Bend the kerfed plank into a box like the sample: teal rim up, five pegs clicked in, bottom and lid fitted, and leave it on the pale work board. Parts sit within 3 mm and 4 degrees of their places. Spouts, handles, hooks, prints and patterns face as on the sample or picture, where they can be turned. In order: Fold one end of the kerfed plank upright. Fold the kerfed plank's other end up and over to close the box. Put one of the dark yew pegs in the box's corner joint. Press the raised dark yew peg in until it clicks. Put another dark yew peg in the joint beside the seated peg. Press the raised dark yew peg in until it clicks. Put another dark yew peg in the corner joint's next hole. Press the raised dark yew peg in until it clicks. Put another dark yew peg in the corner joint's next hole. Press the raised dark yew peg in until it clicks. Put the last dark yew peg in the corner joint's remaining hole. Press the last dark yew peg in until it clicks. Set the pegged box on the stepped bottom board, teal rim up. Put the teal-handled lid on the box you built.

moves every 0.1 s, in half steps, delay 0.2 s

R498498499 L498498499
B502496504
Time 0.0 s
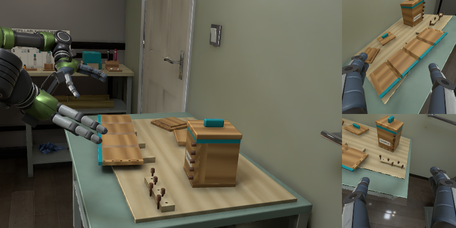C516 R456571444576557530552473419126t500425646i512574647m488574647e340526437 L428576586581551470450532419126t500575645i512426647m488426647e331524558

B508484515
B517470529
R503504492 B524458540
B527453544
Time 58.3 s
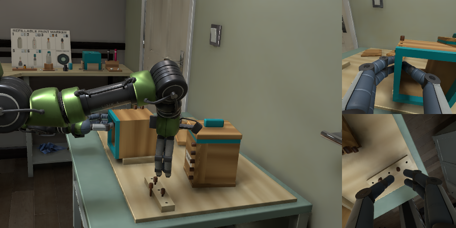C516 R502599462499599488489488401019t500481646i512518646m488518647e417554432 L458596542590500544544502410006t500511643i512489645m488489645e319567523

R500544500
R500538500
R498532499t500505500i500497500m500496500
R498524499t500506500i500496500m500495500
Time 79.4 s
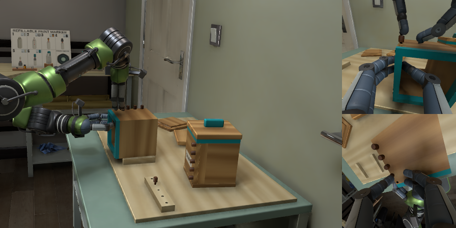C516 R463579539501597522498522403019t500481645i512517647m488518647e402556453 L457596543590500544544501410006t500511643i512489645m488489645e319567523

hold
hold
R497512498t500499502
R498504496t500499501i500499500
R501492488494502501500t500500501i500500499
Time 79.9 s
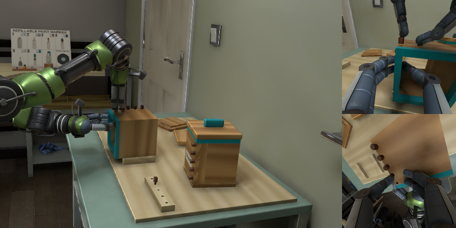C516 R463580539501597523498523403019t500481645i512517647m488518647e402556453 L457596543590500544544501410006t500511643i512489645m488489645e319567523

R508480476493504502500i500500499
R524468453492506501500i500501500
R538460428489510501500
R549464407486512502500i500500501
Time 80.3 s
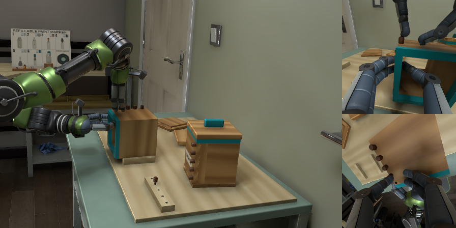C516 R463579538500598521497521402020t500481646i512517646m488518647e402556453 L458596543590500544544501410006t500511643i512489645m488489645e319567523

R556468394485516503500
R559476391485516503500
R559484391483516502500
R555506396483516502500
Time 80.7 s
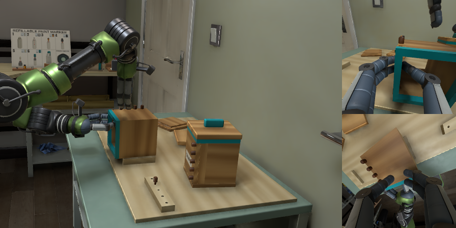C516 R471573524500599515491515402019t500481646i512518647m488518647e406555450 L458596543590500544544501410006t500511643i512489645m488489645e319567523

R553528402483516502500
R549554407482516504500
R550570410483516502500
R549578411483516502500
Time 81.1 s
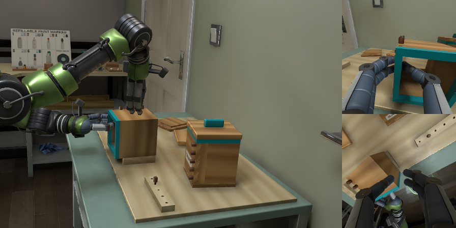C516 R481573506499600506481506402019t500481646i512517647m488518647e410555446 L458596543590500544544501410006t500511643i512489645m488489645e319567523

R549580411483516502500
R544576413485514503500
R542572419486514502500
R533558434489512501500
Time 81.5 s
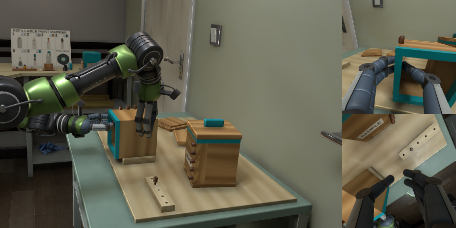C516 R488584492498600497473497404019t500481646i512517647m488518647e411556441 L458596542590500544544502410006t500511643i512489645m488489645e319567523

R524542453490508500500
R512522474
hold
hold
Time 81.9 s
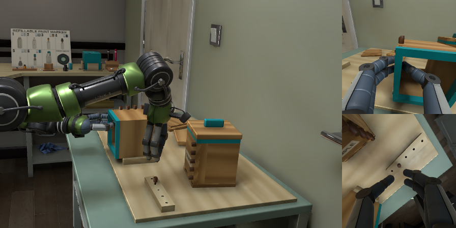C516 R496597478495599489465488407019t500481646i512517647m488518647e412555438 L458596542590500544544502410006t500511643i512489645m488489645e319567523

hold
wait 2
R496498502
hold
hold
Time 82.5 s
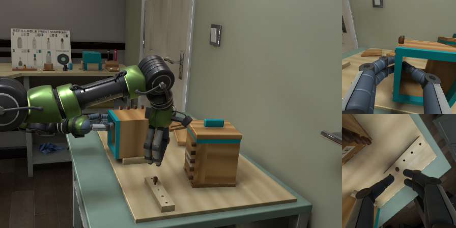C516 R496598477495599488465487407019t500481646i512517647m488518647e413555438 L458596542590500544544502410006t500511643i512489645m488489645e319567523

hold
R500506500
R500514500
R500530500
R500540500
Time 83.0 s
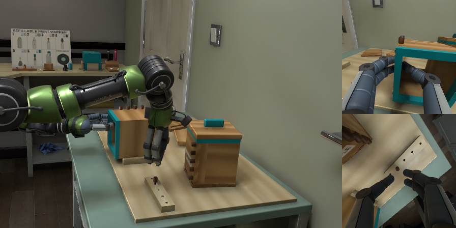C516 R496598477495599488465487407019t500481646i512517647m488518647e413555438 L458596542590500544544502410006t500511643i512489645m488489645e319567523

R501546498
R500546497
R500540497
R498532499t500505500i500495500m500496500
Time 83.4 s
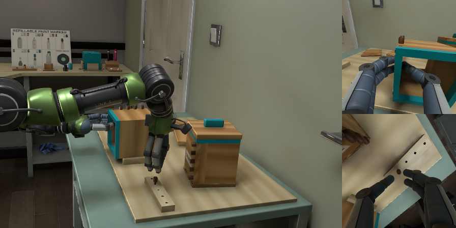C516 R497604477495599488465487407019t500481646i512517647m488518647e412555438 L458596542590500544544502410006t500511643i512489645m488489645e319567523

R497524500t500506500i500494500m500495500
R497514500t500506500i500494500m500495500
R497508500t500505500i500495500m500495500
Rt500503499i500498499m500499499
